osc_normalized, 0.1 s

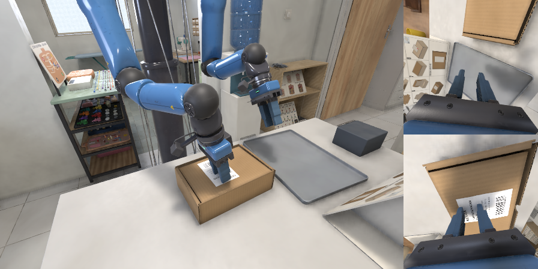R 515 -3 870, 0 21 -98, -100 -6 -2, 30. L 447 224 941, 53 3 -85, -85 -5 -53, 30. Base. Camera 872 -197 1234, -80 32 -51, 40 91 -5

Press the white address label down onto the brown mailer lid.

[-0.003, -0.002, 0.032, 0.003, -0.015, -0.007, 0.36, 0.000, 0.000, 0.000, 0.000, 0.000, 0.000, 0.37, 0.000, 0.000, 0.000]
